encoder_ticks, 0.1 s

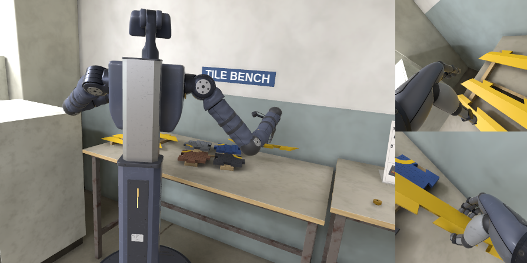R joints -10 41 46 94 56 -82 -17, 387 -601 105, -1 11 -99, 98 -19 -3, 50, tips 15 14 124, 20 79 125, 4 79 126, -12 79 122, -28 74 109. L joints 51 41 -56 119 20 -102 83, 552 201 191, 18 0 -98, -86 -48 -15, 96, tips 15 12 123, 21 -106 124, 4 -106 125, -13 -107 122, -28 -104 102. Torso joints 689. Base. Camera -1112 -183 530, 97 -3 -24, -1 -100 6
1939,2516,2567,3120,2684,1115,1858,50,15,14,124,20,79,125,4,79,126,-12,79,122,-28,74,109,2630,2510,1416,3400,2272,888,2988,96,15,12,123,21,-106,124,4,-106,125,-13,-107,122,-28,-104,102,689,0,0,2048

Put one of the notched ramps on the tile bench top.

1956,2536,2589,3036,2653,1157,1863,35,15,37,120,19,67,123,4,71,123,-12,75,121,-28,74,109,2630,2510,1416,3400,2272,887,2988,96,15,12,123,21,-106,124,4,-106,125,-13,-107,122,-28,-104,102,689,0,0,2048
